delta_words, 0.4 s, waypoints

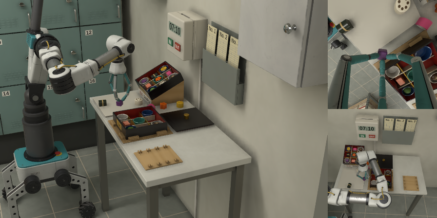R -225 956 2136, 0 100 1, 73 0 -69, 15, tips 0 -17 198, 12 12 198, -7 4 196. Base. Camera 1047, 0 43 90, 100 0 0

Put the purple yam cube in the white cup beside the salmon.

R right 22 down 4 near 88 ccw 21 close 15t500508498i492491496m504498499 B500500500
